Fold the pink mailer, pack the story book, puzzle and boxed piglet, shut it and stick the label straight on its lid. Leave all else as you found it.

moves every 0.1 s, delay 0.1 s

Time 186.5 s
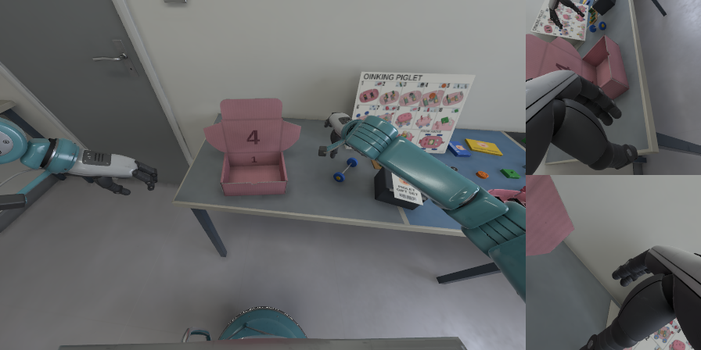C550 R554590365509592539496461592096t515491624i521602625m504602625e606573279 L421590313493599515407499462040t516481625i521426626m504425626e368552237

L501500500 B509458494
B510452494
B512447493
B513443492
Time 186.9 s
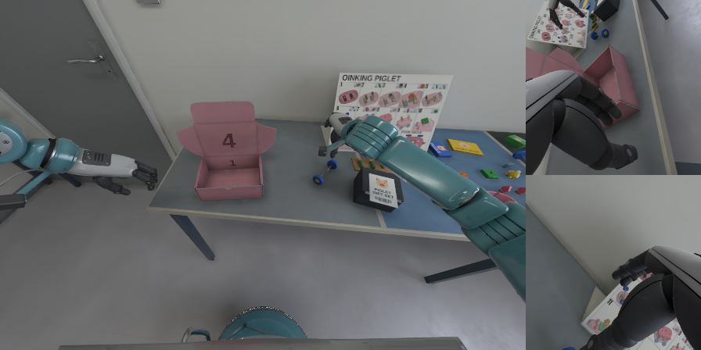C550 R554590365509592539496461592096t515491624i521602625m504602625e604573279 L421590313493599515407499462040t516481625i521426626m504425626e366552236

B513439492
B514435491
B514433491
B515432491
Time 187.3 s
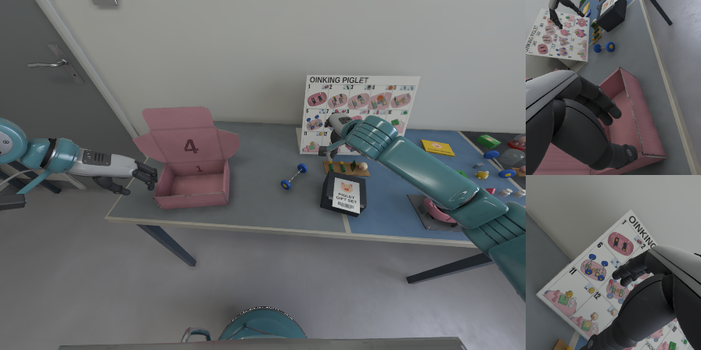C550 R554590365509592539496461592096t515491624i521602625m504602625e607573279 L421590313493599515407499462040t516481625i521426626m504425626e369552237

B515431491
B515431490
B514432490
B514434491
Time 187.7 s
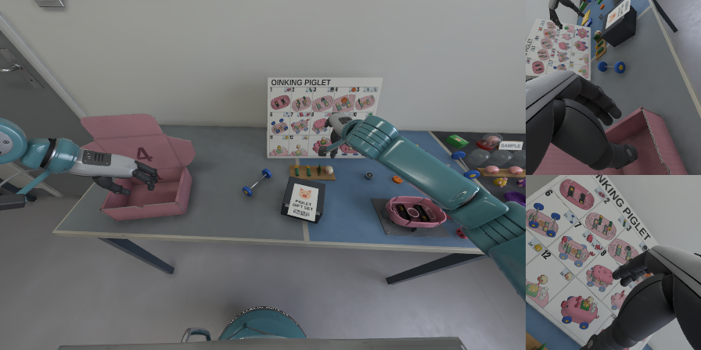C550 R554590365509592539496461592096t515491624i521602625m504602625e607573279 L421590313493599515407499462040t516481625i521426626m504425626e369552237

B514437492
B513441492
B512445492
B511449493
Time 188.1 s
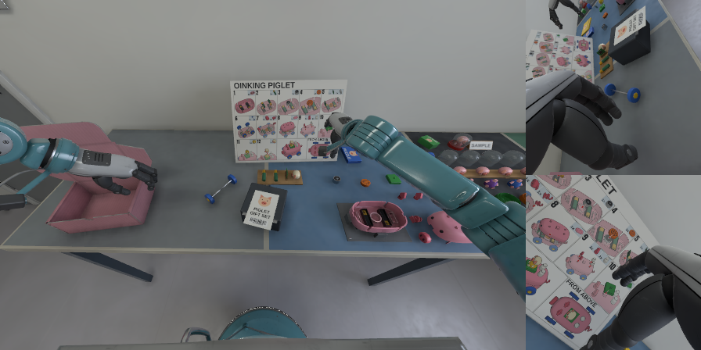C550 R554590365509592539496461592096t515491624i521602625m504602625e604573279 L421590313493599514407499462040t516481625i521426626m504425626e366552236

B510455494
B508461495
B507468496
B506475496
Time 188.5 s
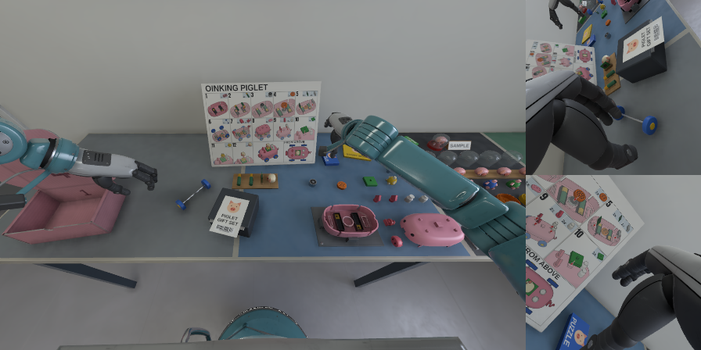C550 R554590365509592539496461592096t515491624i521602625m504602625e605573279 L421590313493599514407499462040t516481625i521426626m504425626e367552236

B504482497
B502489499
hold
hold
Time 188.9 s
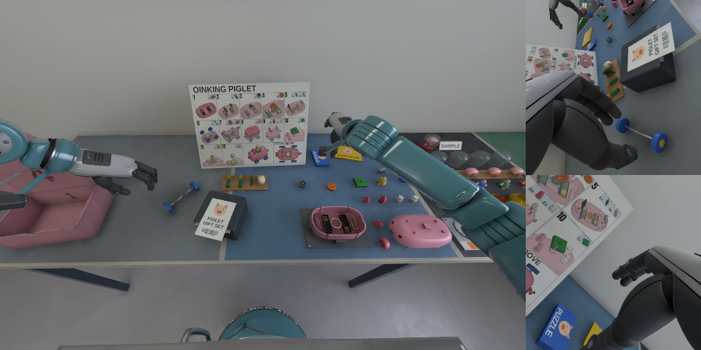C550 R554590365509592539496461592096t515491624i521602625m504602625e607573279 L421589313492599515407499462040t516481625i521426626m504425626e369552237

hold
hold
R501500500
hold
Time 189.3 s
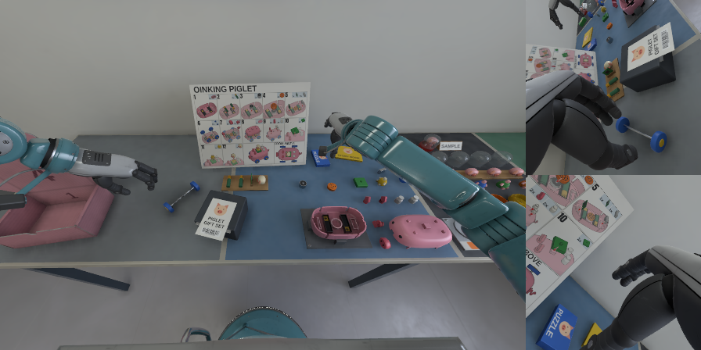C550 R555590365509592539496461592096t515491624i521602625m504602625e607573280 L421590313493599515407499462040t516481625i521426626m504425626e369552237

hold
R520502515495503501500
R539504530490506501500
R548504536488508501500
R547506535487508501500
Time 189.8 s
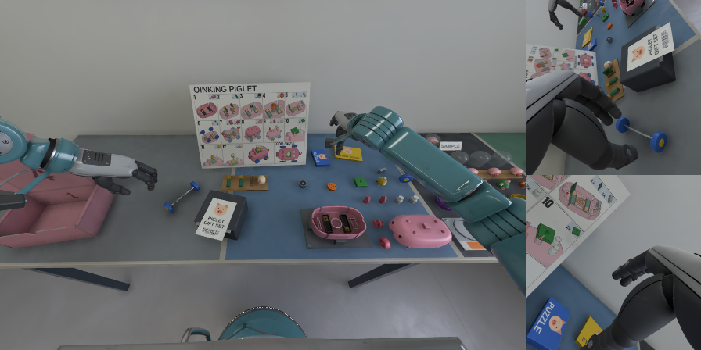C550 R565591373511595530502470595096t515491624i521602625m504602625e607569283 L421590313493599515407499462040t516481625i521426626m504425626e369552237

R546512534487508502500
R543520533487508502500
R535531528488508501500
R527539522489507501500
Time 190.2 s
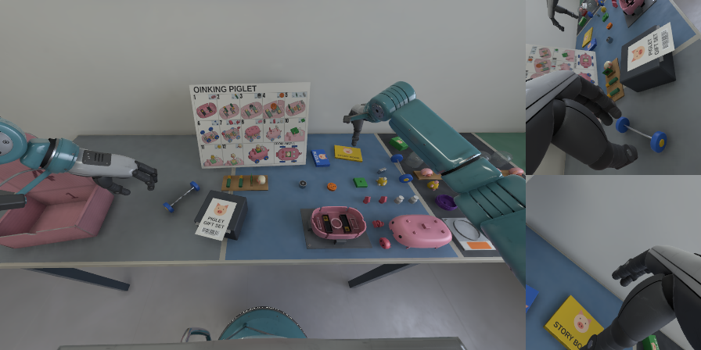C550 R582596385511599511513487598096t515491624i521602625m504602625e601564289 L421590313493599515407499462040t516481625i521426626m504425626e369552237

R516530512493504500500
R506512504497502500500
R501502501
hold
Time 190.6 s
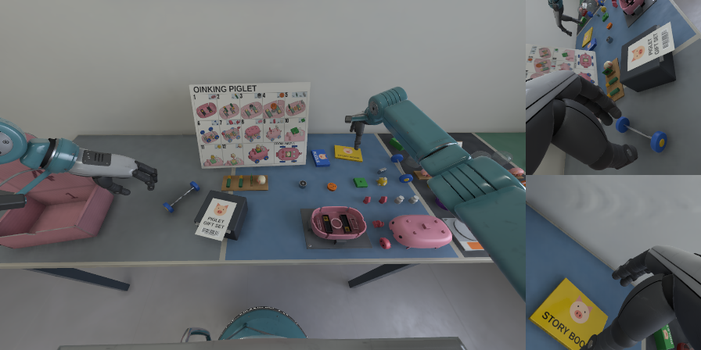C550 R589607391510599499519499598096t515491624i521602625m504602625e592562295 L421590313493599515407499462040t516481625i521426626m504425626e369552237

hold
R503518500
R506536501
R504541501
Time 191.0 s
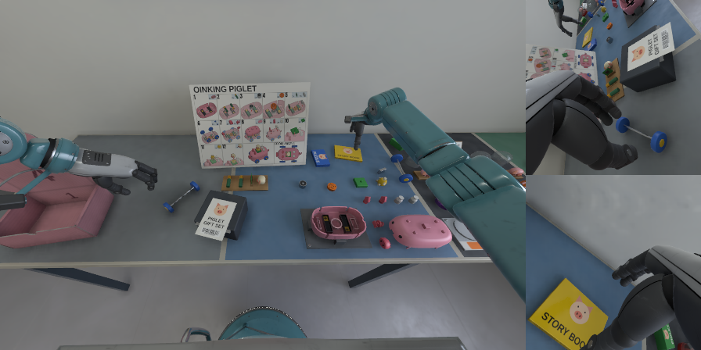C550 R590610391510599499520499598096t515491624i521602625m504602625e591562296 L421590313493599515407499462040t516481625i521426626m504425626e369552237

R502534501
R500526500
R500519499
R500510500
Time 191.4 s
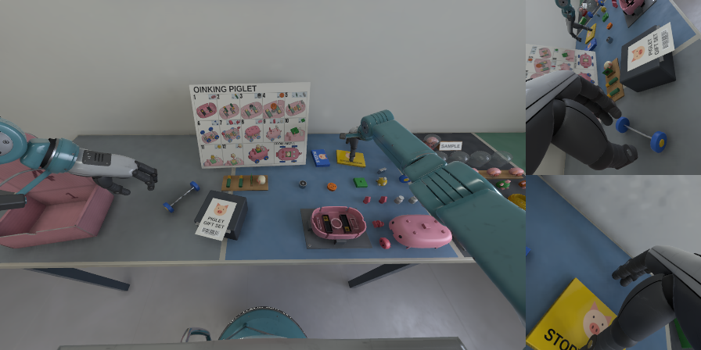C550 R591625391510599499520499598096t515491624i521602625m504602625e586566296 L421590313493599515407499462040t516481625i521426626m504425626e369552237

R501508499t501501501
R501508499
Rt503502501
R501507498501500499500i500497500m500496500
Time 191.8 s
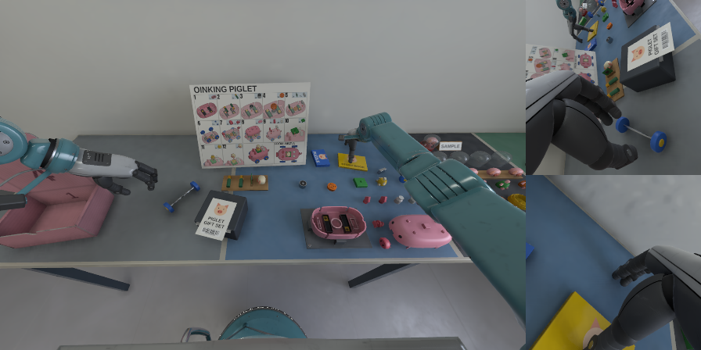C550 R591626392510600499519499598096t513490623i521602625m504602625e584565297 L421590313493599515407499462040t516481625i521426626m504425626e369552237

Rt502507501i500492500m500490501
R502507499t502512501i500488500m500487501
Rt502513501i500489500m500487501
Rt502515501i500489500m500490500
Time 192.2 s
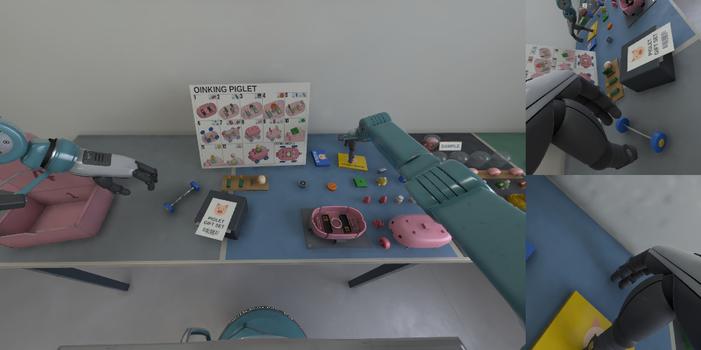C550 R591626392510599499519500598088t513491623i521594626m504594626e584565297 L421590313493599515407499462040t516481625i521426626m504425626e369552238

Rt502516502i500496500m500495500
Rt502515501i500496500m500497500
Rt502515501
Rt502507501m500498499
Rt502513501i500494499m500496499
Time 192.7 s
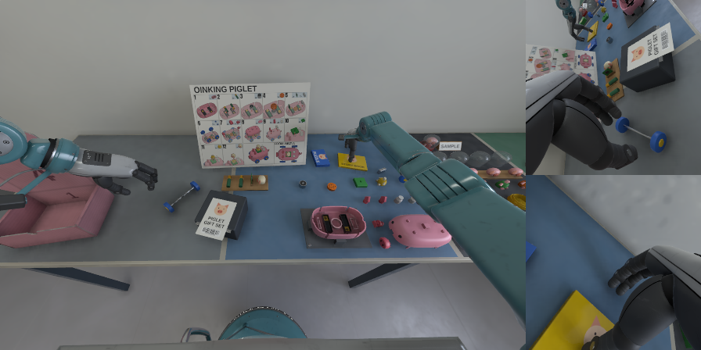C550 R590625391510599498519500598071t513498624i521584626m504584626e584565297 L421590313493599515407499462040t516481625i521426626m504425626e369552238

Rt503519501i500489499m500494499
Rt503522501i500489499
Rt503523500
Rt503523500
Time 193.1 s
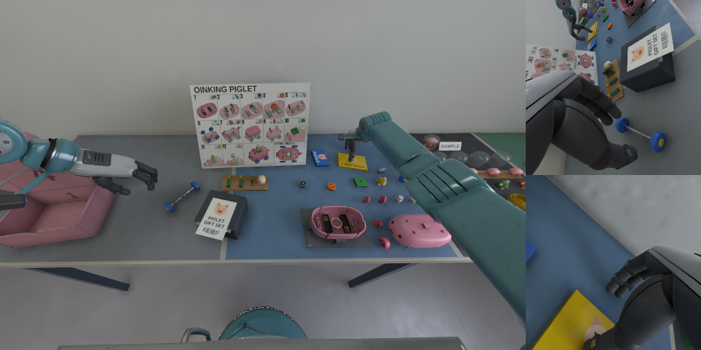C549 R590625391510599498519500598059t513501624i521573625m504578625e584565298 L421590313493599515407499462040t516481625i521426626m504425626e369552238

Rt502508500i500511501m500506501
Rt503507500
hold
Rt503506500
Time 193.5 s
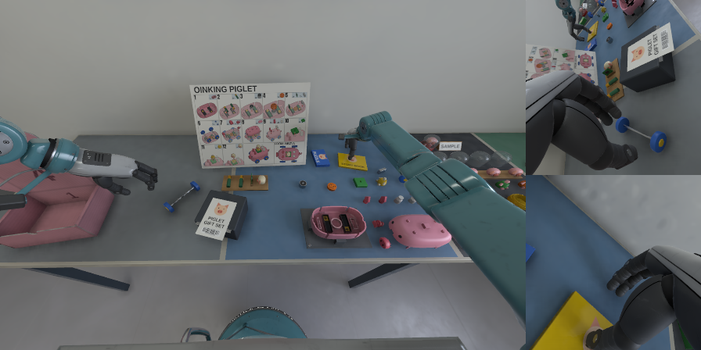C550 R590625392510600498519500598059t513508624i521582626m504583626e584565297 L421590313493599515407499462040t516481625i521426626m504425626e369552238

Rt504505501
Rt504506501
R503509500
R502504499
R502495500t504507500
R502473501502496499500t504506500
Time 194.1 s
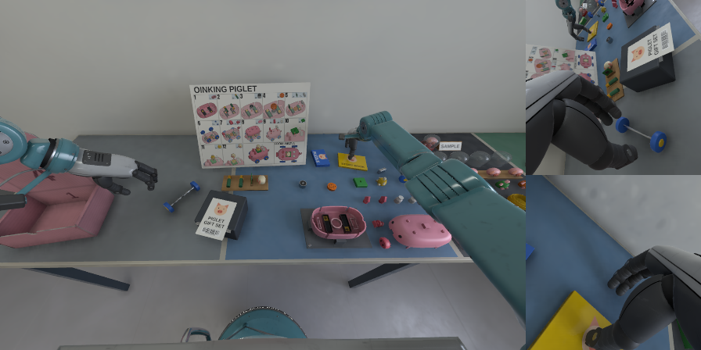C550 R591625391510599498519500598059t515509625i521583626m504584626e585565297 L421590313493599515407499462040t516481625i521426626m504425626e369552237

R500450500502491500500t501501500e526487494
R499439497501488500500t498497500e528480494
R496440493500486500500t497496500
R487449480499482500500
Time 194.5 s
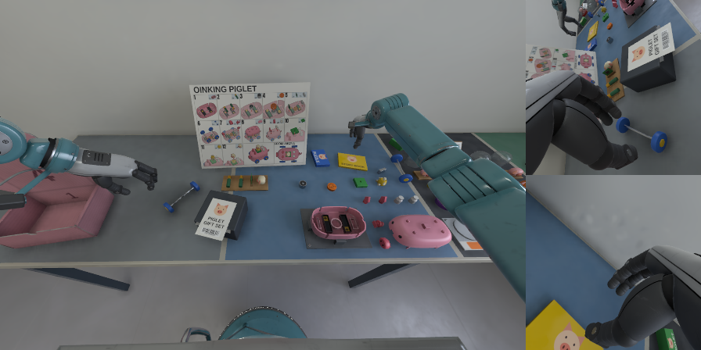C550 R591607391511599501509498600055t517514625i521583626m504584626e594561295 L421589313493599515407499462040t516481625i521426626m504425626e369552237

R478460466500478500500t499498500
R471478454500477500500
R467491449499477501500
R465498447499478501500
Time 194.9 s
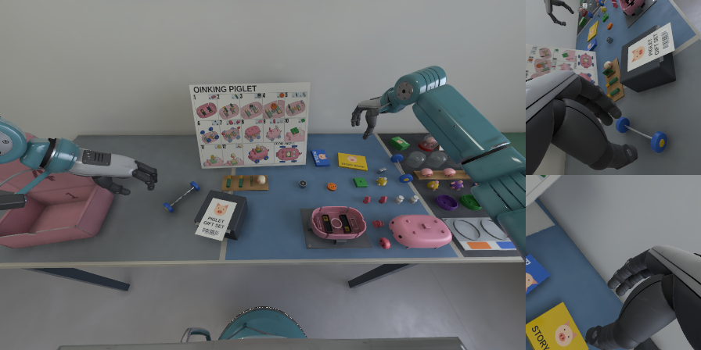C550 R583590378511599505479497598058t515511625i521583626m504584626e607560287 L421589313493599515407499462040t516481625i521426626m504425626e369552237

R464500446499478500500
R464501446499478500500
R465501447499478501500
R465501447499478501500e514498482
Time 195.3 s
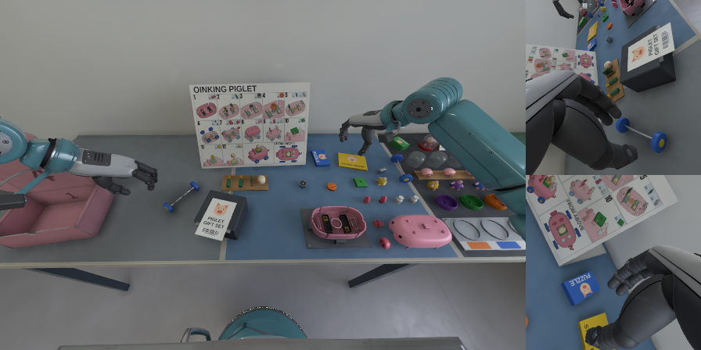C550 R566590352509599508446498584058t515511625i521583626m504584626e619563273 L421590313493599515407499462040t516481625i521426626m504425626e369552237

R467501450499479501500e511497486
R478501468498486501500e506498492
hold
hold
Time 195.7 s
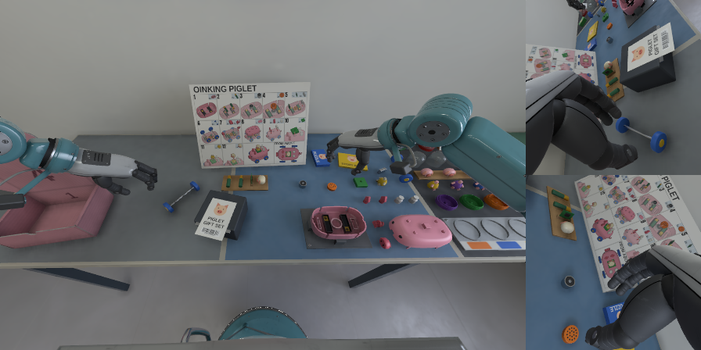C550 R556590336506599510427498569058t515511625i521583626m504584626e622562269 L421589313493599515407499462040t516481625i521426626m504425626e369552237

hold
R515503519500510500500t500497500i500503500m500503500
R530505537500520500500t500491500i500509500m500508500
R537507545500524500500t500486500i500514500m500513500
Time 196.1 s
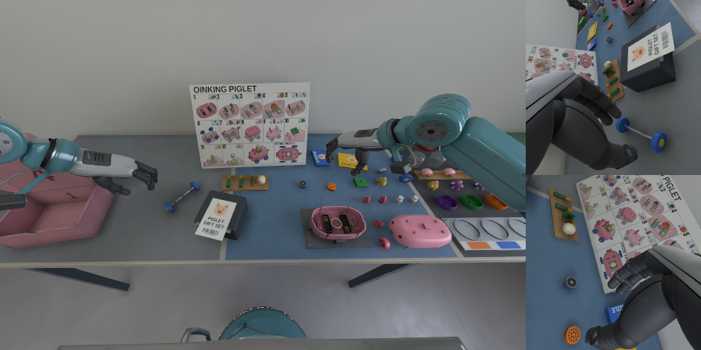C550 R558590339506599508431498572059t515510625i521584626m504584626e622562270 L421590313493599515407499462040t516481625i521426626m504425626e369552237

R537507545500524500500t500484499i500513500m500516499
R537508545501525500500
R537510545501525499500i500506500
R535517543500525499500m500502500
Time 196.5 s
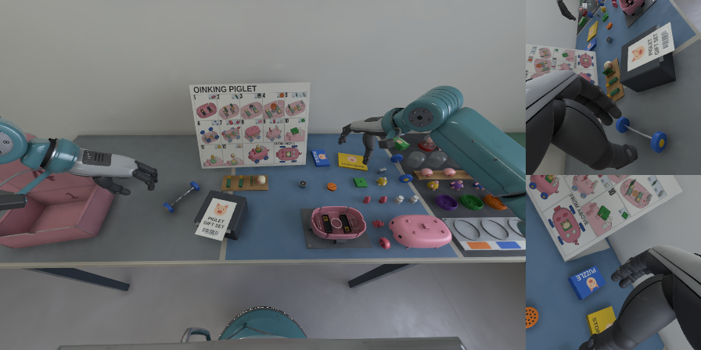C550 R573593358508600505460498592091t515494624i521599626m504601625e618563275 L421590313493599515407499462040t516481625i521426626m504425626e369552237

R533525541501526500500t500499500
R529535536501526499500
R524539530501524499500
R514527517501515499500
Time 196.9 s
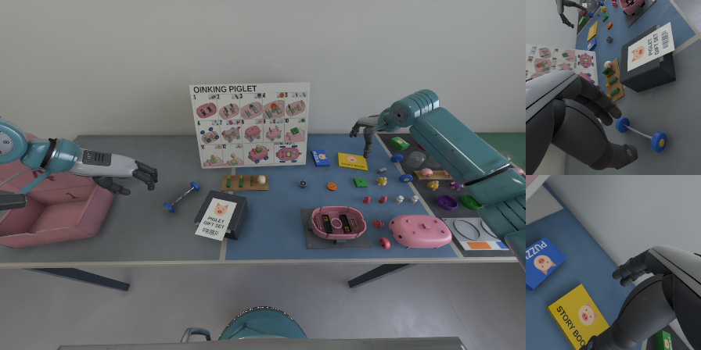C550 R587603375510600501496499600096t515492624i521603625m504603625e609566283 L421590313493599515407499462040t516481625i521426626m504425626e369552237

hold
R501501501
hold
hold
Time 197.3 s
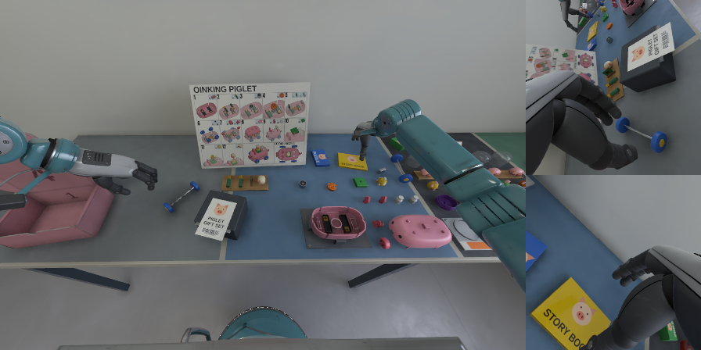C550 R590610379510599501509498600096t515492624i521603625m504603625e604568285 L421590313493599515407499462040t516481625i521426626m504425626e369552237

R503516499500506500500
R506531497500511500500
R504536498500509500500
R502530500
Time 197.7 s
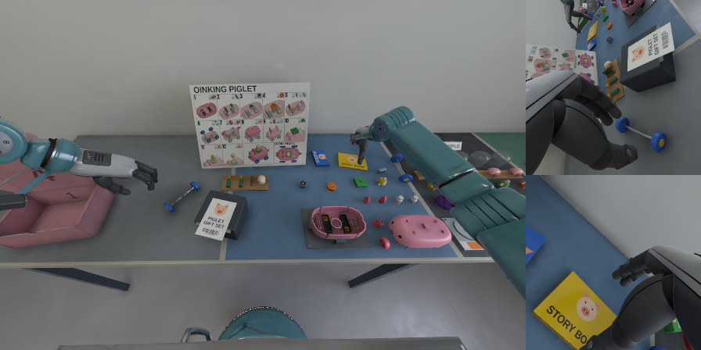C550 R591616379511599500517499599096t515492624i521603625m504603625e603571285 L421590313493599515407499462040t516481625i521426626m504425626e369552237

R500523500
R500517500
R500509500
hold
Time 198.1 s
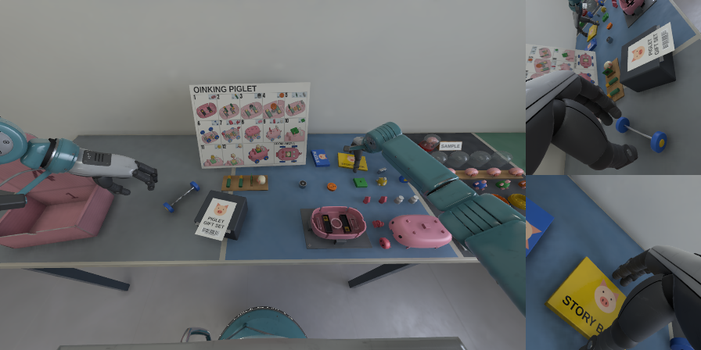C550 R592627379511599500520498598096t515492624i521603625m504603625e600574284 L421590313493599515407499462040t516481625i521426626m504425626e369552237

hold
Rt500505500i500496500m500497500
Rt500510500i500491500m500491500
Rt500514500i500488500m500487500
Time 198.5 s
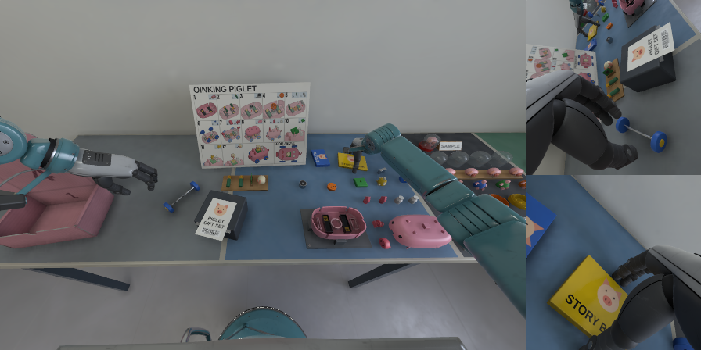C550 R592627379511599500520498598089t515494624i521598625m504599625e600574284 L421590313493599515407499462040t516481625i521426626m504425626e369552237

Rt500515501i500488500m500488500
Rt500503500i500499500m500497500
Rt501509501i500497501
Rt501516501i500493501m500498500
Rt501521501i500489501m500496500
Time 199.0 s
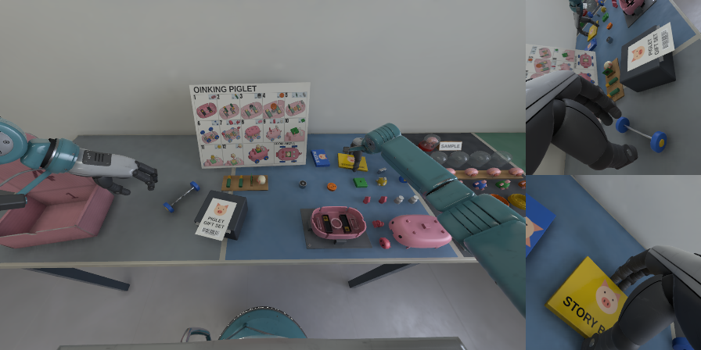C550 R592627379510599499520499598076t515501624i521592626m504593625e600574285 L421590313493599515407499462040t516481625i521426626m504425626e369552237

Rm500495500
Rt501520500i500488500m500494500
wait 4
R500501500
R500494500
R500483501501499500500e508492500
R500461501501494500500
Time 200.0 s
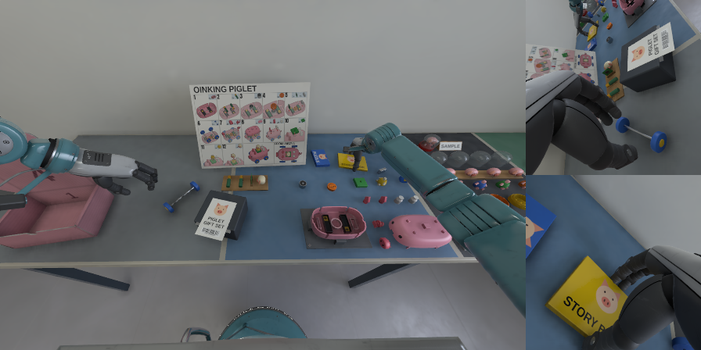C550 R592625378510599499520499598075t514502625i521592625m504592625e601573284 L421590313493599515407499462040t516481625i521426626m504425626e369552237

R500443499500488500500
R497435496500484500500
R492438491500482500500
R480451478500478500500
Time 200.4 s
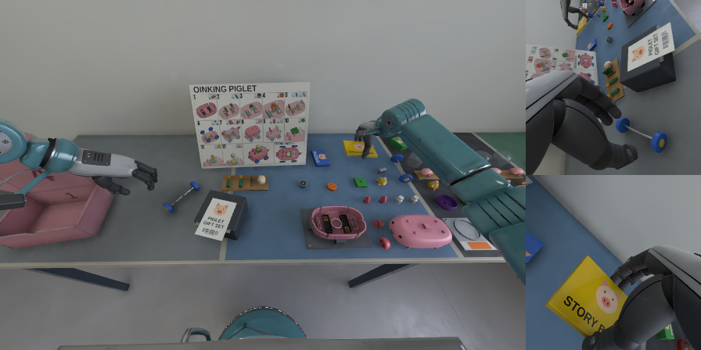C550 R591605378511599502505498600075t514502625i521592625m504592625e607566284 L421589313493599515407499462040t516481625i521426626m504425626e369552237

R469467464499474500500
R462483455499473500500
R458494452499474500500e519499478
R456500450499474501500
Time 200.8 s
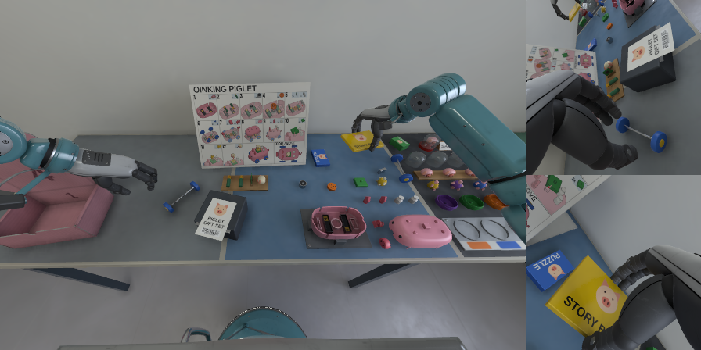C550 R580590365510599506470498595075t514502625i521592625m504592625e616562278 L421589313493599515407499462040t516481625i521426626m504425626e369552237

R456501450499474501500
R456501450499475501500
R459501454499476501500t502519500i499488501m500494500
R474501471499485500500
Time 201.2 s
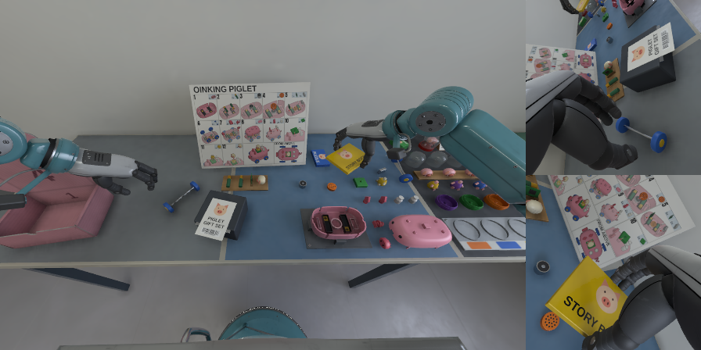C550 R562589343507599509437498578075t514502625i521592625m504592625e621562271 L421590313493599515407499462040t516481625i521426626m504425626e369552237

R490501489499494500500
R498501499499499501500
hold
hold
